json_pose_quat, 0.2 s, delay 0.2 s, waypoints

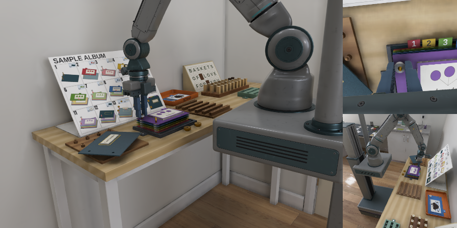R 506 133 61, 0 0 -100, -9 -100 0, 16. Base. Camera -169 797 338, 60 -74 -29, -78 -62 -4
{"arm": {"position": [0.506, 0.133, 0.061], "rotation": [0.001, -0.999, 0.045, 0.002], "gripper": 0.016}, "base": [0.000, 0.000, 0.000]}

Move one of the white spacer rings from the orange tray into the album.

{"arm": {"position": [0.505, 0.133, 0.060], "rotation": [0.001, -0.999, 0.046, -0.001], "gripper": 0.000}}
